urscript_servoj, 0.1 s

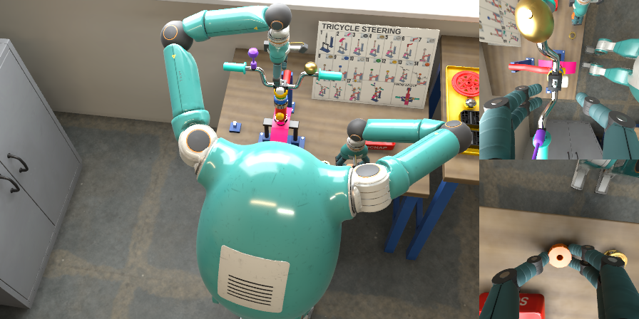R joints 92 63 -93 121 66 -66 -22, 389 -174 20, 0 0 -100, -28 96 0, 25, tips 0 -22 144, 12 21 146, -12 20 146. L joints 131 61 -66 109 -65 103 -90, 425 94 410, 0 0 -100, -99 -14 0, 52, tips 0 35 146, 12 -34 146, -12 -34 146. Torso joints 366. Base. Camera -630 -194 1704, 48 21 -85, 29 -95 -7
servoj([1.6081, 1.1049, -1.6203, 2.1087, 1.1482, -1.1598, -0.3782]) # right
rq_move(204) # right
set_thumb([0.000, -0.022, 0.144]) # right
set_index([0.012, 0.021, 0.146]) # right
set_middle([-0.012, 0.020, 0.146]) # right
servoj([2.2866, 1.0620, -1.1465, 1.8966, -1.1278, 1.7919, -1.5768]) # left
rq_move(150) # left
set_thumb([0.000, 0.035, 0.146]) # left
set_index([0.012, -0.034, 0.146]) # left
set_middle([-0.012, -0.034, 0.146]) # left
set_torso([0.366])
set_base([0.000, 0.000, 0.0000])

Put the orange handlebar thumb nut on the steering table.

servoj([1.6052, 1.1032, -1.6193, 2.1056, 1.1469, -1.1594, -0.3709]) # right
rq_move(234) # right
set_thumb([0.000, -0.007, 0.139]) # right
set_index([0.012, 0.008, 0.141]) # right
set_middle([-0.012, 0.008, 0.142]) # right
servoj([2.2657, 1.0589, -1.1528, 1.9091, -1.1482, 1.7747, -1.5745]) # left
rq_move(149) # left
